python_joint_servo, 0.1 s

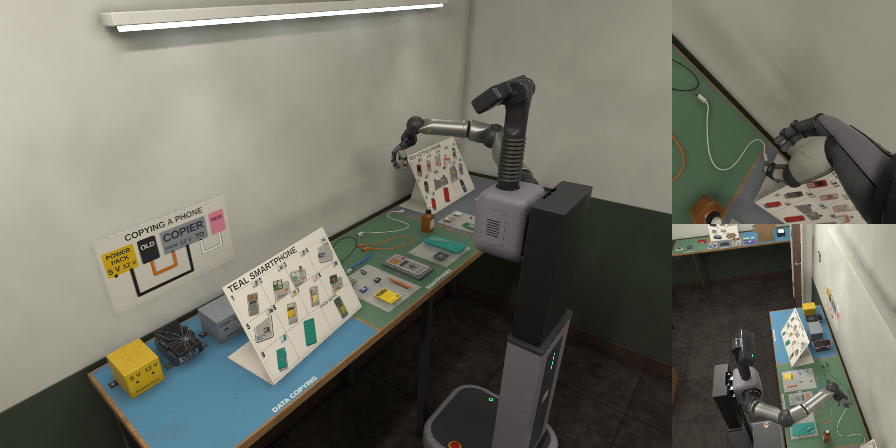R joints 126 43 62 77 94 72 -145, 601 -229 297, -13 -7 -99, 99 -11 -12, 26, tips 13 20 104, 20 59 105, 5 59 105, -9 34 55. Torso joints 813. Base. Camera -443 1234 917, 63 -64 -44, -73 -68 -5
arm.servo_j([2.191, 0.753, 1.083, 1.344, 1.634, 1.251, -2.522])
arm.gripper.move(0.026)
arm.move_thumb(0.013, 0.020, 0.104)
arm.move_index(0.020, 0.059, 0.105)
arm.move_middle(0.005, 0.059, 0.105)
arm.move_ring(-0.009, 0.034, 0.055)
torso.move(0.813)
base.move(0.000, 0.000, 0.000)

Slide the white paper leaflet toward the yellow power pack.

arm.servo_j([2.178, 0.787, 1.210, 1.263, 1.761, 1.479, -2.741])
arm.gripper.move(0.027)
torso.move(0.812)
